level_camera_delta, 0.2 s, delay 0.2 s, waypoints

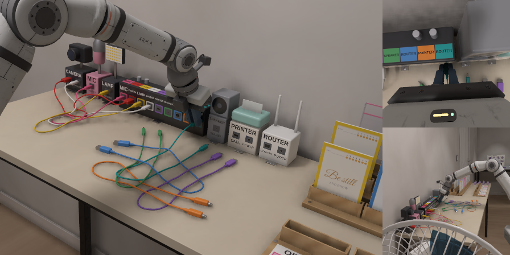R 45 457 1063, 25 89 38, 83 0 -55, 10. Camera 508, 3 41 91, 100 -8 0

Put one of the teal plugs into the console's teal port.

R498500496502500498490
